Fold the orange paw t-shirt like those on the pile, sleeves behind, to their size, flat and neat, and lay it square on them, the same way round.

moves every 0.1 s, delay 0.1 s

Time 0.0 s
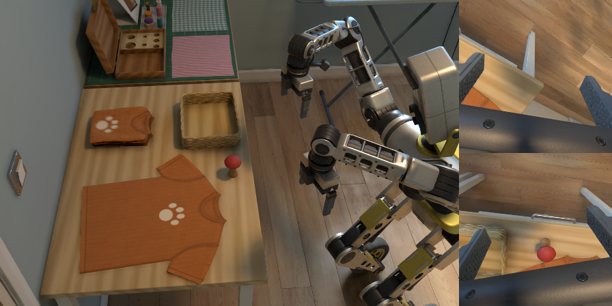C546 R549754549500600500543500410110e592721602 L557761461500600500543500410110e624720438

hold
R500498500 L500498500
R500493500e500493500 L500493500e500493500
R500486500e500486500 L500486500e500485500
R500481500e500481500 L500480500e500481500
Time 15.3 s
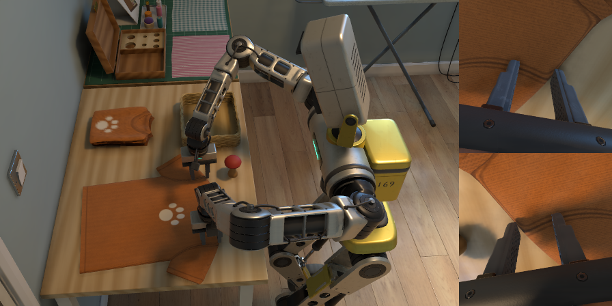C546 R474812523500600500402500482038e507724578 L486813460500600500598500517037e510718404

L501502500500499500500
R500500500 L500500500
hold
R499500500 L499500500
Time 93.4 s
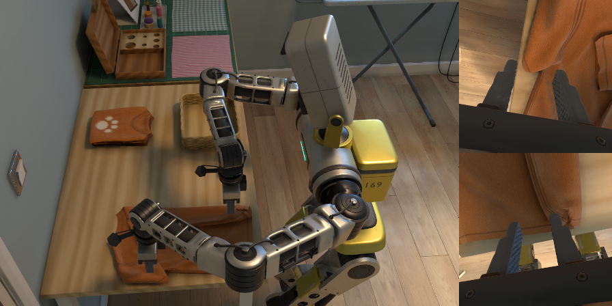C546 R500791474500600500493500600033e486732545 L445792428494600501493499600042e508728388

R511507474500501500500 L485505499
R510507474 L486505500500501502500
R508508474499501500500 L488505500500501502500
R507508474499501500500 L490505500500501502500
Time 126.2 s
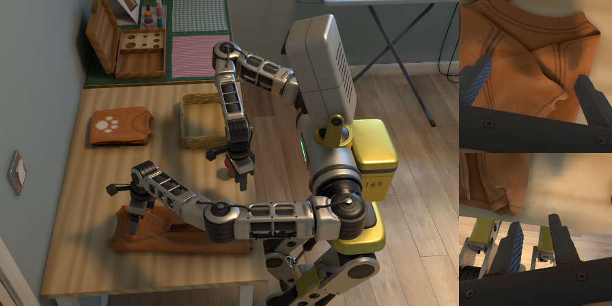C546 R508794499506599492458510590030e495726574 L427805475475597501507501600090e495743427

R499500502499481501503 L503490498499505499496
R499500502499482500500 L505491497499508499500
R499499502498483500500 L507492496498510498497
R499499502498483501500e503497505 L509493493498511497500
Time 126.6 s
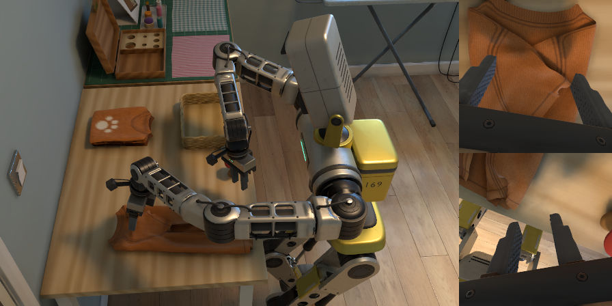C546 R507793500507599492434511575033e496727575 L429801474477597502517502599083e495740426

R499499502498483501500 L512493492498512497497
R499499502498483500500 L515493489498513498500
R499500502498483500500 L516492488498513498496
R499500502499482500500 L518493486497513498500
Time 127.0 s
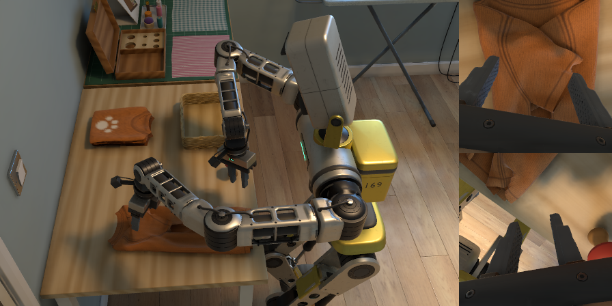C546 R507793501509599490417513554033e497727577 L435798470481598502535505593076e495738419

R499499502499482500500 L520494486497513497497
R499499502498482501500 L521495485498513497500
R499500503498481501500 L522495484498513497496
R499500502498481500500 L523495484497513497500
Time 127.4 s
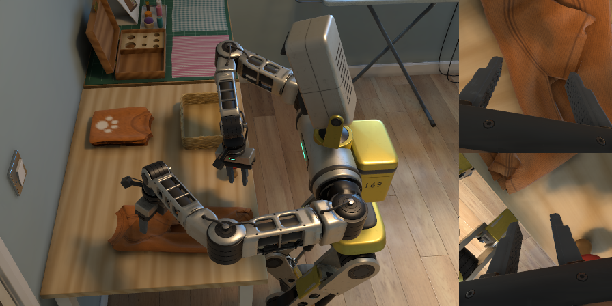C546 R506793502511599491405513529033e497729578 L444795463485599502553507584069e498736408

R499499502498482500500 L523496484497513498497
R499499502498481500500 L523497484498513498500
R500500502498481501503 L523497485498513497496
R500500502498481501500 L522497486497513497500
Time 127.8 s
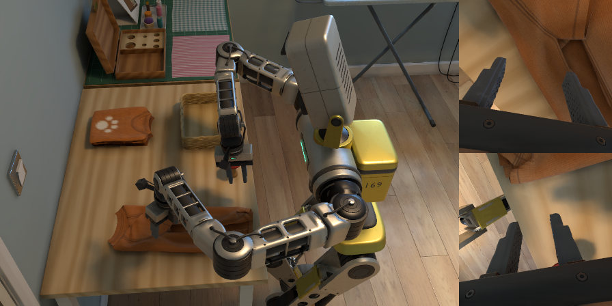C546 R506792502513599491401513500034e498730579 L454793456488599501569508572062e501734398

R500500501498481500500e500498500 L521498488497514497497
R500500500498483500500 L520500489499514497500
R500500500498484500500 L518500491500515498500
R500500500497486500500 L518500492501516498500
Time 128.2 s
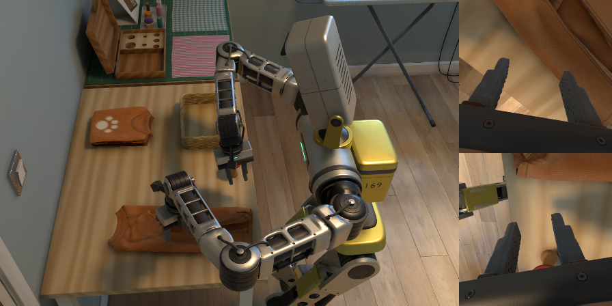C546 R506792503515599492405512472036e498730579 L463792451492600500583507555059e505733391

R500501499496487500500 L518500492502516498496
R501501499496487500500 L518501492503516498500
R501501499497487500500 L518501492503517498500
R501501498497488500500 L518501492502517498500
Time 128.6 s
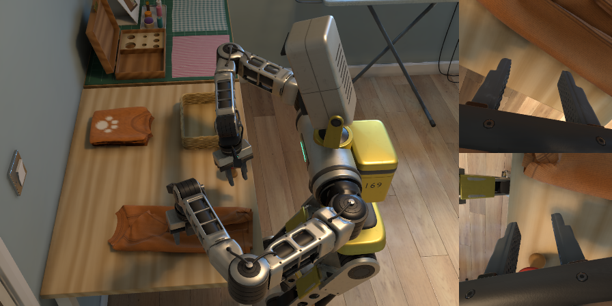C546 R506793503517598490413510453036e498732580 L471793448495600505595503532055e510734384

R501502498496488500500 L519501492502516498496e511499487
R501502499496487500500 L519501492502516497500
R501502499496487500500 L518501492502517498500
R501502498496487500500 L518502493503517498500
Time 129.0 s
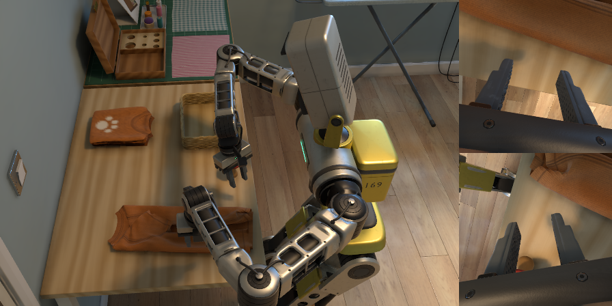C546 R507793502519597488424507436036e498733580 L479793444500600509600500507051e515734377

R501502498497488500500 L517501494503516498496
R501503498497488500500 L517501494502516498500
R501503498496487500500 L517502494502516498500
R501502498496487500500 L516502495502516498500
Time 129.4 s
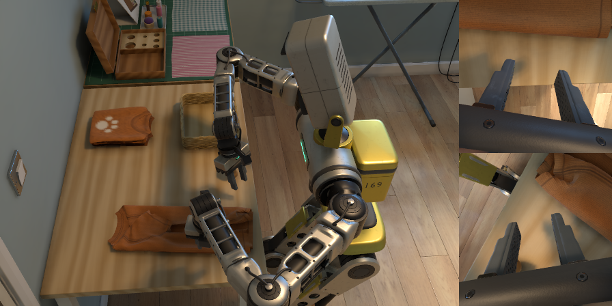C546 R507795501522597486437503422036e498735580 L487793442505599513598497481047e520736373

R502503498497488500500 L515501495502516498496
R502503498497488500500 L515501496503516498500
R501503498496488500500 L514502498503516498500
R501503498496488500500 L513502499502516498500
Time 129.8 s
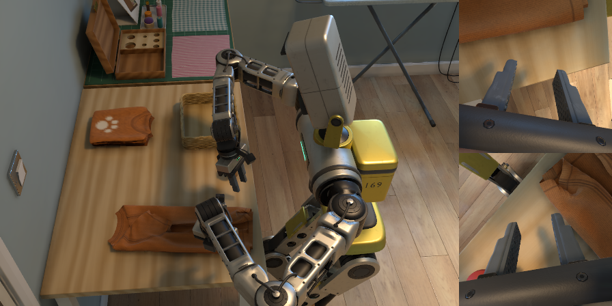C546 R508796500525596486454499411036e498737580 L494794440511598515591496458043e524737369

R501503498497488500500e498499498 L512502499502516498497
R501502497497490500500 L512502500503516499500
R501502497497492500500 L511503501504516500500
R502504497497493500500 L510503503505517500500
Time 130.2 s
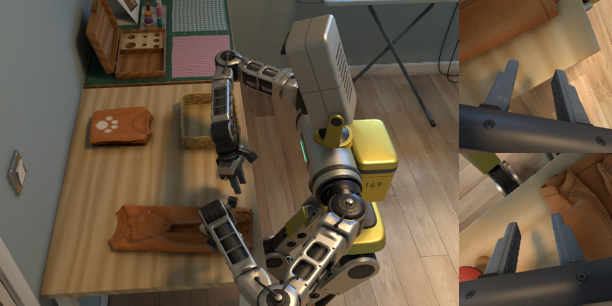C546 R508797499527595485469494405036e497738579 L499795440516597515577497436040e525739368

R501504496497494500500 L510504504505517500500
R501503495497494500500 L509504505505516500500e500502500
R501503495497494501500 L508505505505516500500e499501501
R502504495498494501500 L508505506505516501500
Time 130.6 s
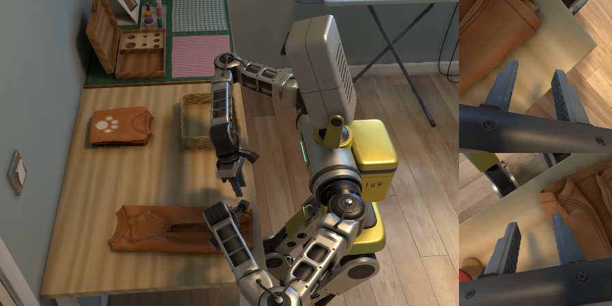C546 R509798497528594483478489403036e497740578 L503797441520596518558503419040e526740368

R502505495498494500500 L508506507505515501497
R501505495497495500500 L508506507504515500500
R501504495497495500500 L507506508504515500500
R502504495498494501500 L507506509505515500500
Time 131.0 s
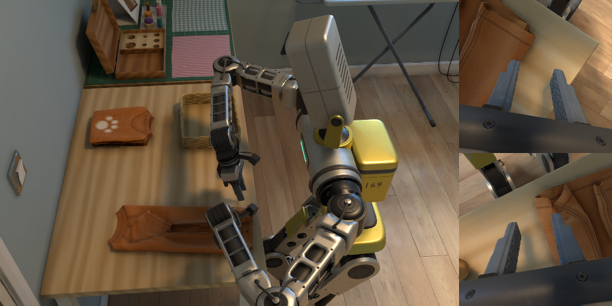C546 R509800495529594482487485402036e496742577 L507799444524595519538509408037e525742369

R502504494498494501500 L506506509505515501500
R501504494497495500500 L505506508504514501500
R501504494497495500500 L506507509504514500500
R502505495498495501500 L505507510504514500500
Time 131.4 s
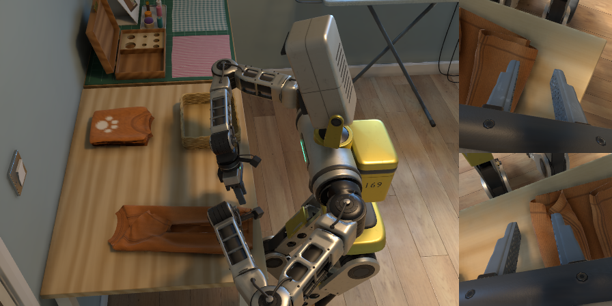C546 R510802492530593481495482402036e495744575 L510802448528594520516516403037e523745371

R502504495498495500500 L504506509504512501500
R501502497 L502504505502507500500
L501501502
L500500500500500500500
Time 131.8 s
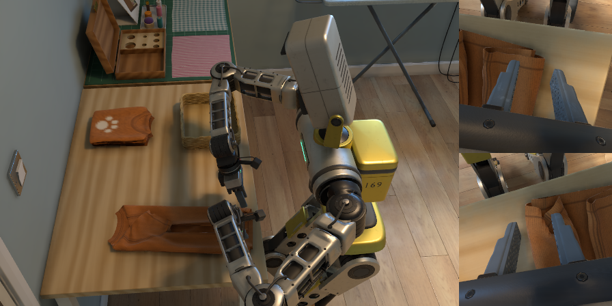C546 R511804491531593481501479402036e494745573 L511804451530593520501520402037e520747373

hold
R500501500 L500500500
R500503500 L500502501
R500505500501500501497 L499504501499500500500
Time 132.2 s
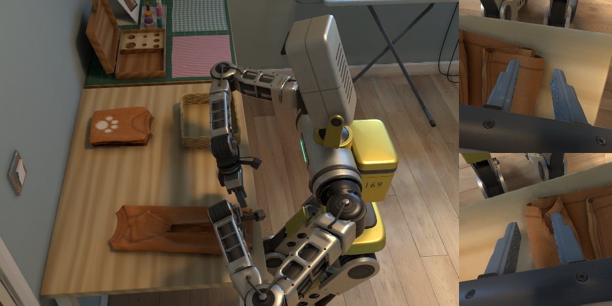C546 R511804491531593481501479402036e494745573 L511805451530593520501520402037e520747373

R500506500502500501500 L498506501498500500500
R501508500502500500500 L498508501498500500497
R501509500502500500500 L498509501498500500500
R501509500502500500500 L498509501498500500500
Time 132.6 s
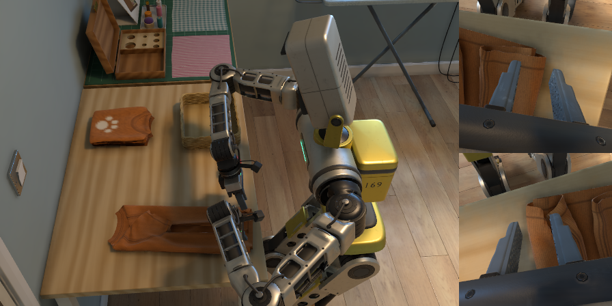C546 R511807491531594483501482402033e494746572 L510808452530594517501518402034e518748375

R501509500502500500500 L498508501498500500500e496499503
R501508500502500500497 L498507501
R500507499502500500500 L498506501499500500500
R500506500 L499505500498501500500
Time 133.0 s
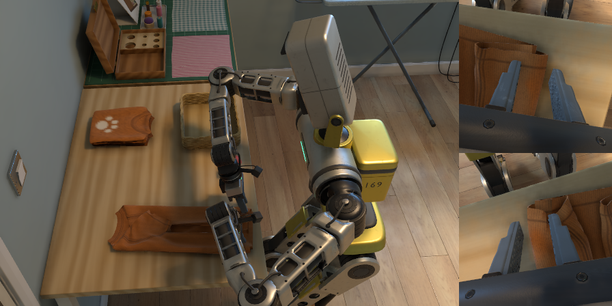C546 R511811491531594486501485401030e493748570 L509811452530594515502515401034e517748377

L500503500
L500501500
hold
hold
hold
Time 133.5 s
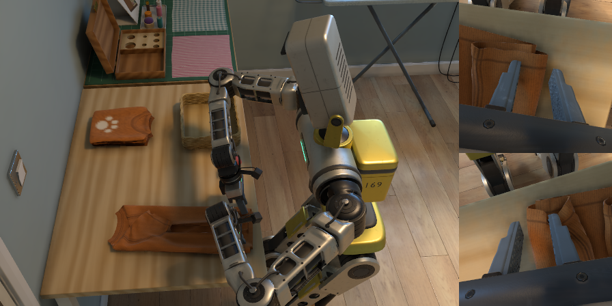C546 R511812491531594487501486401030e493748569 L509812452530594513501514401034e516749378

hold
R500502499 L500502500
R500505499 L501505500
L501506501
L501505501
R500500500 L501504500
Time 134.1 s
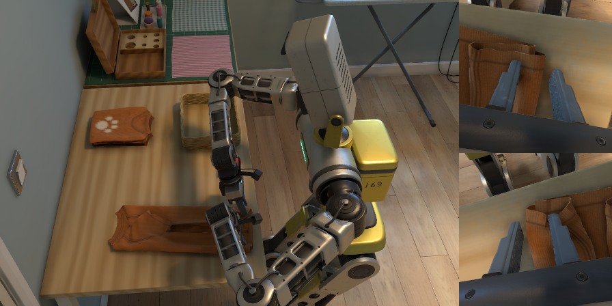C546 R511813490531594487501486401030e493749569 L510814453530594513501514401034e516750378

R500501500
R500502500 L501503500
R500502500 L500502500
hold
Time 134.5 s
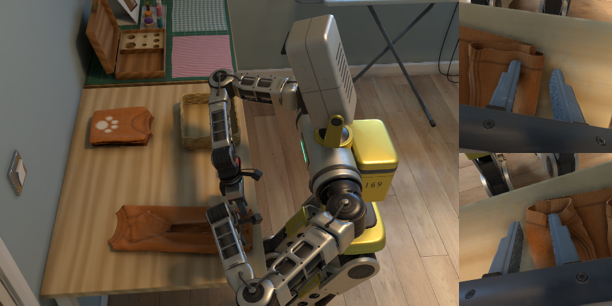C546 R511814490531594487501486401030e493749569 L510814453530594513501513401034e516750378

hold
R500500500500500500494 L500502500501500500492
R500500499 L500502501
R500500497501500500494 L500502504501500500487
R500501496 L500501504500500500500
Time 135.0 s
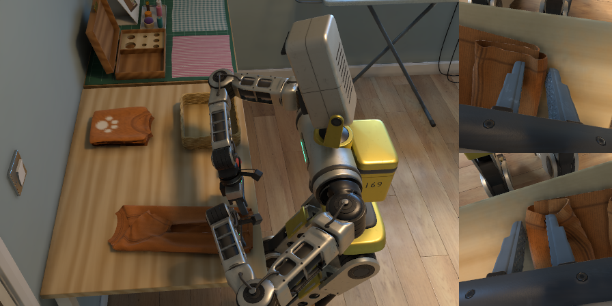C546 R512814490531594486501485401024e493750569 L509814453530594514501514401026e516750378

R500501497500500500491 L501501504500500500490
R500501497500500500491 L501502504500500500491
R500502496500500500495 L500502504500500500495
R500502496500500500495 L500502504500500500495
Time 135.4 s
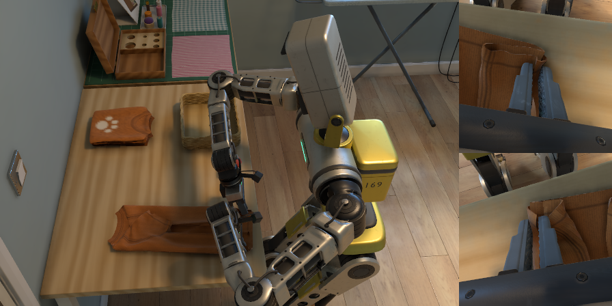C546 R512814489531594487501486401009e492750567 L510814454530594514501514401010e515750379

R500501496 L501502504
hold
hold
hold
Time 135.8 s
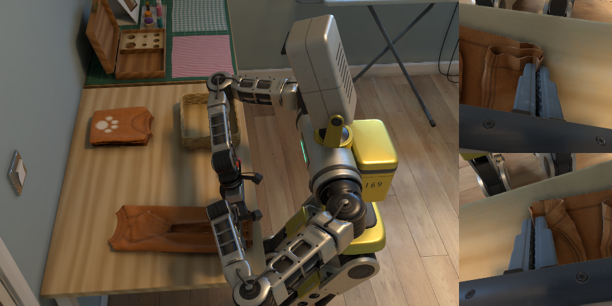C546 R512814487531594487501486401003e492750566 L509814456530594514501514401003e514751380

R500495500497500498500 L500496500503499497500
R500489500493501495500 L500490500506499494500
R499487500492502494500 L500487500507499494500
R499486500493502495500 L499486500507498495500
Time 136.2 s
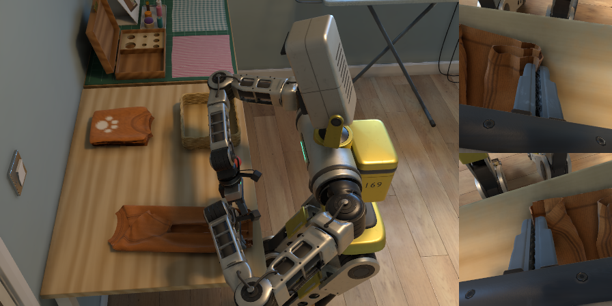C546 R511812487534592482500481402003e493750569 L509812456534592518502519402003e515751379

R498485500493502495500 L498485500508498494500
R497485500492502494500 L497485500508498494500
R496486501492503494500 L496485500508497494500
R496486501492504494500 L496485500507497494500
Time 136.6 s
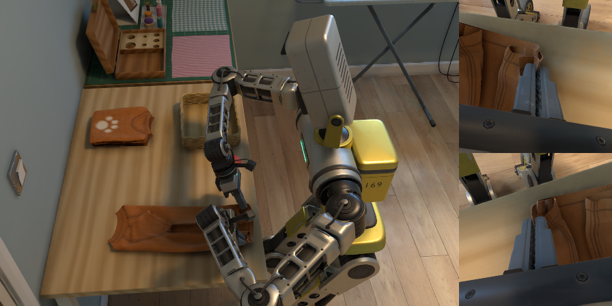C546 R510805487541587471495470405003e496750575 L509805456541586530507529405003e518750375

R495485500492504493500 L496485500507496494500
R494485500493504493500 L495485500507495493500
R493485500493505493500 L494486500508495493500
R493485500493506493500 L493485500508495493500
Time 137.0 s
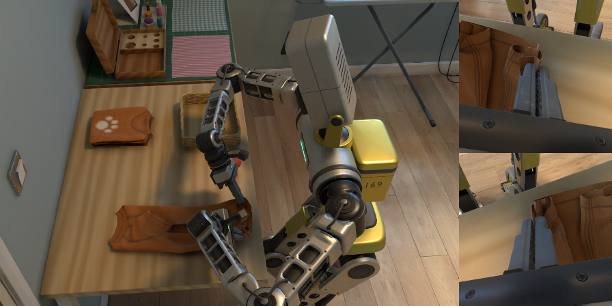C546 R508798488547578459486461409003e500751580 L507798456546578542516539409003e521750373

R492485500493506493500 L492485500507495492500
R491485500493506492500 L491485501506495492500
R491486500493506491500 L491486501506494492500
R490486500493507491500 L491486501507493491500
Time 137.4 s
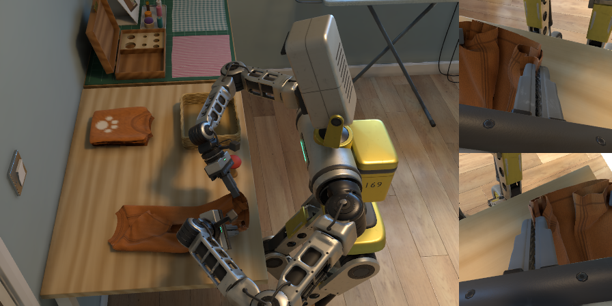C546 R505792488551568446473453416003e503753584 L503792456551567553528546416003e522751372

R489486500494507492500 L490486500507493491500
R488486500494507491500 L488486500506493491500
R488487500494508490500 L488487500505493490500
R487487501494508490500 L488487501505493490500e498498501
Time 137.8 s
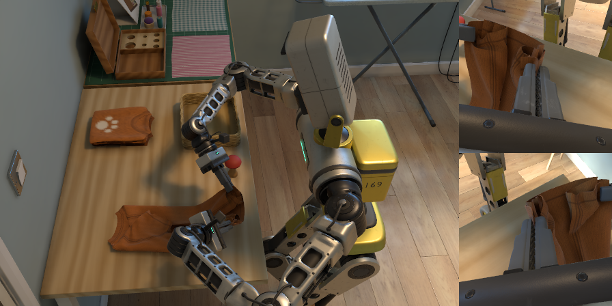C546 R500785488553555435458451424003e505754587 L498785456553554565543549424003e523752372

R486487501495508490500e503500503 L486487501506492490500e498499501
R485487500495508490500 L485488500505492490500
R485488500495508489500 L485488500505492489500
R484489500495509489500 L485489500505492489500
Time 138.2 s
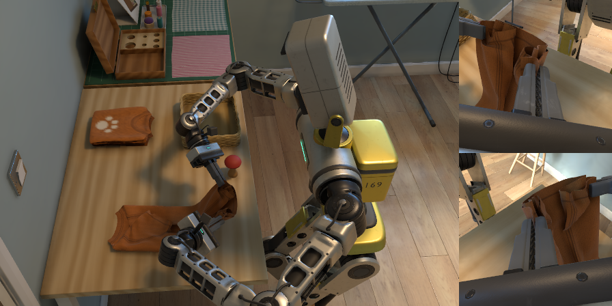C546 R494779488551541425441453434003e507755588 L492780456552541575559547434003e522753373

R483490500495509489500 L484490500504491489500
R483490500495509489500 L484490501504491488500
R483491500496509488500 L483490501504491488500
R482492501497510488500 L482491501503491489500
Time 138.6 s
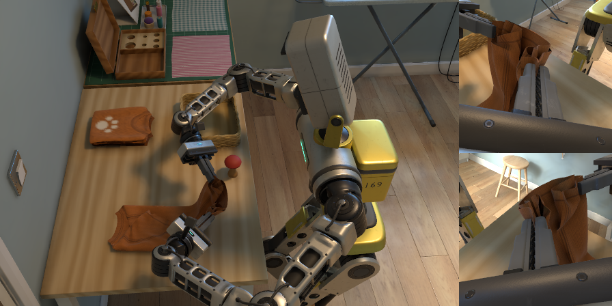C546 R486775488547527416426460446003e508757589 L485775456547526584574539446003e522754374

R482492500497510488500 L482492500502491489500
R481492500497510488500 L482493500502490488500
R481493500498510488500 L481494501502490488500
R482495501498509489500 L482495501502491489500
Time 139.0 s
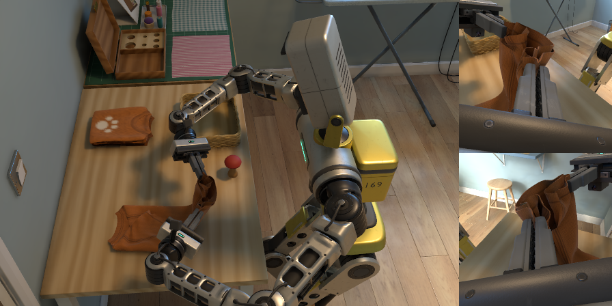C546 R478771488537515408412473460003e509759589 L477771456539515591587527459003e521756375

R489497501499506494500 L489497500501494493500
R496499500
L500500500
R500500500500500500500
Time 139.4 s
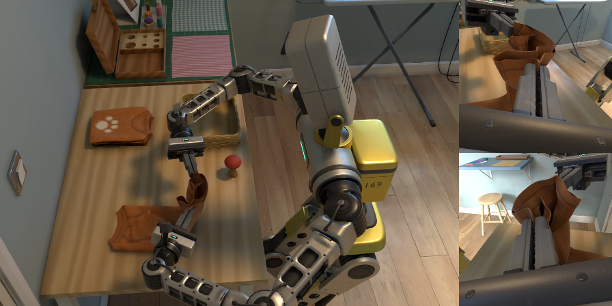C546 R473770488530510405407482469003e510759589 L472770456532510594593518467003e521757375

hold
hold
hold
hold
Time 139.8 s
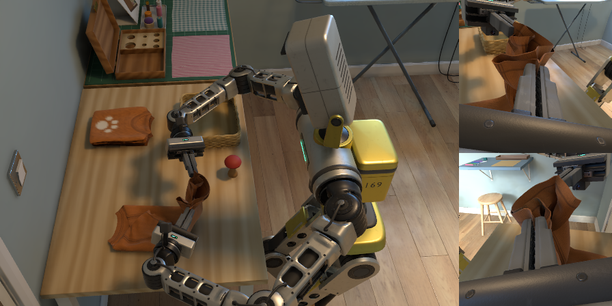C546 R473770488530510405407482469003e510759589 L472770456532510594593518467003e521757375

hold
hold
hold
hold
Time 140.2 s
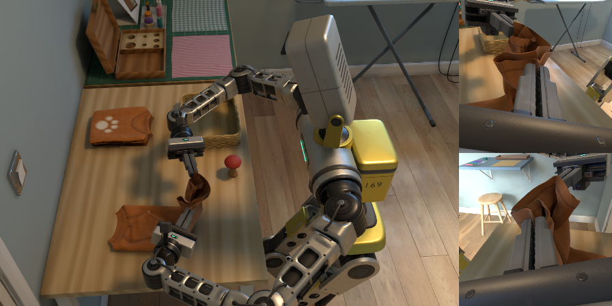C546 R473770488530510405407482469003e510759589 L472770456532510594593518467003e521757375

hold
hold
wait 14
R500500500500500499500 L499500500500500499500
R496500500500501497500 L496499500500499497500
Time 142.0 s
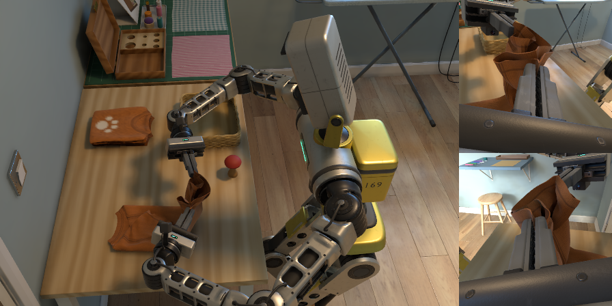C546 R473770488530510405407482469003e510759589 L472770456532510594593518467003e521757375

R491500501500502494500 L492499500500498494500
R488500502500503492500e496498497 L488500499500497492500
R486500502500504490500e497497498 L486500499500497491500
R485500502499504489500 L485500499499497490500
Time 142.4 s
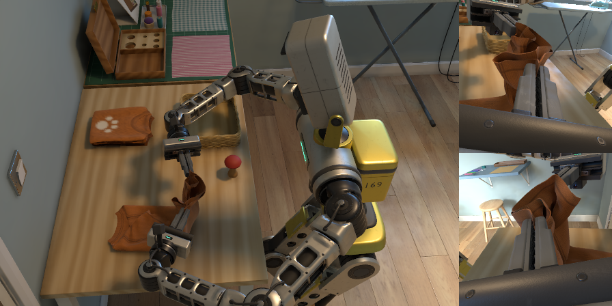C546 R469770489528507404405491472003e509759588 L468770456529507595595509470003e519757377

R484501502499504489500 L484500499499496489500
R482501502500505488500 L483501500500496488500
R481502503500505487500 L482502500500496487500
R480502503500505486500 L481502499500495486500
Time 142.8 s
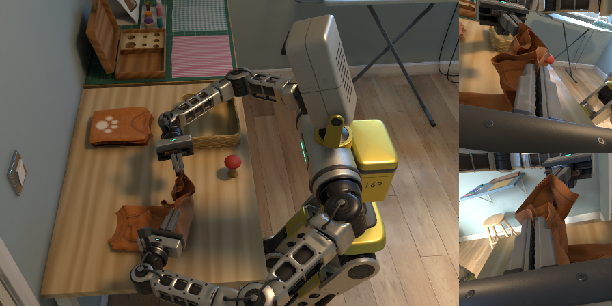C546 R462770490522502402403508478003e507760586 L461770456525502597596492475003e516757380

R480503503500505485500 L480502499499495485500
R479503503499506485500 L479503499500494485500e491498510
R479504503498506485500 L479504500501494485500
R478506503498507485500 L479506499501494485500
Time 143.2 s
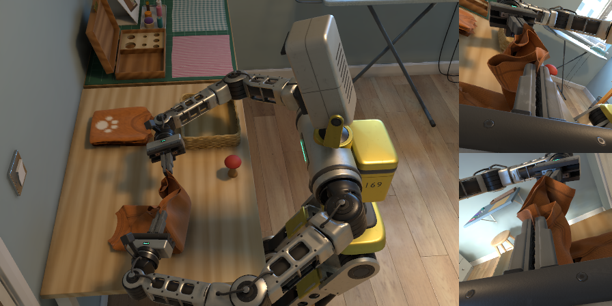C546 R452771491514497401406530486003e505761584 L452771455517497598594470483003e512758385

R478508504497507485500 L479508500501494485500
R478510504497507485500 L479509500502493485500
R478511504498507485500 L479511500502493485500
R480510503498507485500 L480511500501494485500
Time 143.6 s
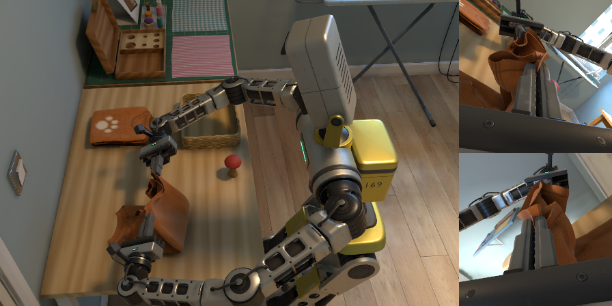C546 R443775492503492400414551493003e504764580 L443775455507492599586449490003e509760391

R481511503498507485500 L482511501501494485500
R482511503499508485500 L483511501500493485500
R484511502500509485500 L484512501499492485500
R485512503500509486500 L485512501499491486500
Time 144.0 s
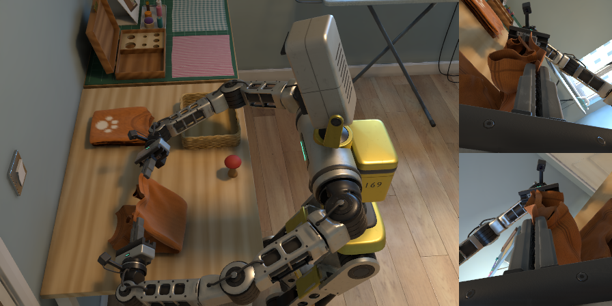C546 R434780494489490401428569501003e503766578 L435780455495491599572431497003e506763397

R486512503500508487500e500498501 L486512501499492487500
R487512502501507488500 L488511501498493488500
R488511502501507489500 L489511501498493489500
R490511502501507489500 L491511500499494490500
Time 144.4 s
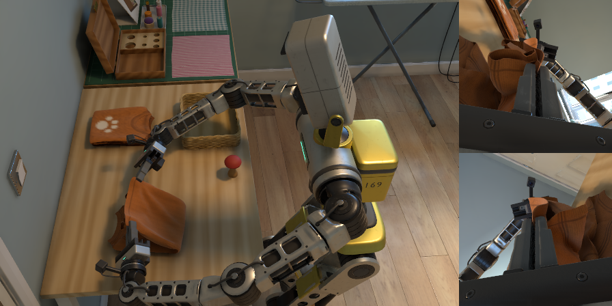C546 R428785495476495403443582509003e503766578 L429785456482495598557418506003e507764397

R492510502501506490500 L492510501499495490500
R493508502500505492500 L493509501499495491500
R494507501500504493500 L495507501499496493500
L497504500499497496500
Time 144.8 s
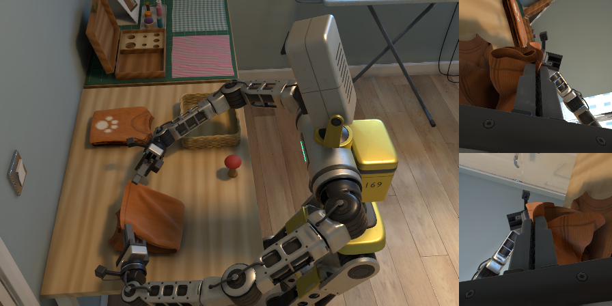C546 R425789495468499405456589514003e504766578 L426789456474499597544411511003e508765396

R499501500500501499500 L499501500
hold
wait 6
R500500499
R500499495500500499500 L500499495500500499500
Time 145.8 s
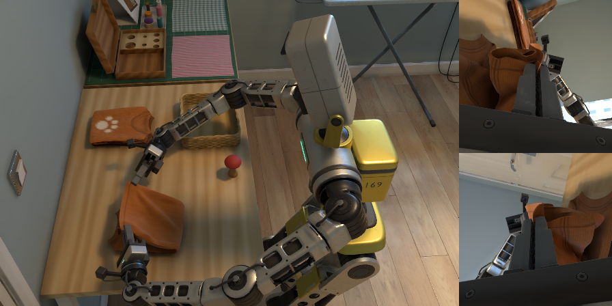C546 R424790495466500406459590515003e504766578 L425790456472501596542410513003e508765395

R500499490500500497500 L500498491500500498500
R500499487500501497500 L500497488500500497500
R501499487500501497500 L501498488500500497500
R500500488500500497500 L501498489500499497500
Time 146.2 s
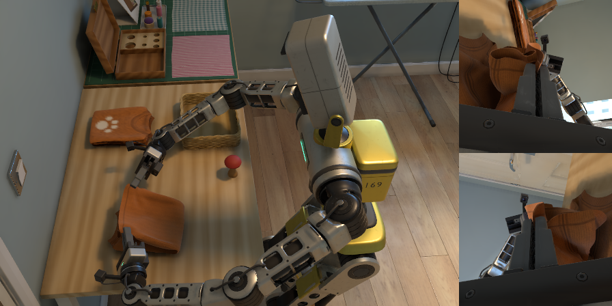C546 R424790492466501406461591515003e503766577 L426789453472501596540409513003e508764394

R500500488500500497500 L500498490501499497500
R500500489500501496500 L500498490501499496500
R500499491500501496500 L500498491500500496500
R499499492500500496500 L500499493500500497500
